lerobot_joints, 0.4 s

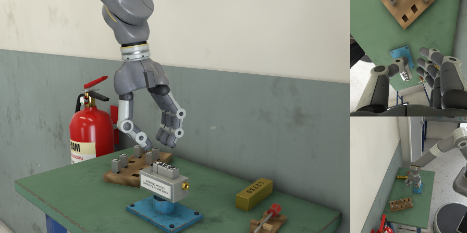R joints -57 28 -22 115 -5 40 20, 474 288 142, 14 -5 -99, 99 8 13, 21, tips 0 -12 176, 30 34 178, 0 32 178, -30 34 178. Torso joints 862. Camera 244 -449 377, 35 91 -23, 93 -37 0
{"j1.pos": -57.0, "j2.pos": 27.5, "j3.pos": -21.5, "j4.pos": 115.5, "j5.pos": -5.4, "j6.pos": 39.6, "j7.pos": 19.8, "grip.pos": 14, "thumb_x.pos": 0.0, "thumb_y.pos": -12.4, "thumb_z.pos": 175.9, "index_x.pos": 30.3, "index_y.pos": 34.4, "index_z.pos": 177.8, "middle_x.pos": 0.0, "middle_y.pos": 31.9, "middle_z.pos": 178.1, "ring_x.pos": -30.3, "ring_y.pos": 34.4, "ring_z.pos": 177.8, "t1.pos": 862.1}

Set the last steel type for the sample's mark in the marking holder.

{"j1.pos": -64.8, "j2.pos": 39.7, "j3.pos": -26.6, "j4.pos": 99.6, "j5.pos": 0.5, "j6.pos": 49.8, "j7.pos": 41.4, "grip.pos": 14, "thumb_x.pos": 0.0, "thumb_y.pos": -12.1, "thumb_z.pos": 175.5, "index_x.pos": 30.3, "index_y.pos": 35.2, "index_z.pos": 178.4, "middle_x.pos": 0.0, "middle_y.pos": 31.4, "middle_z.pos": 178.5, "ring_x.pos": -30.3, "ring_y.pos": 35.2, "ring_z.pos": 178.4, "t1.pos": 862.5}
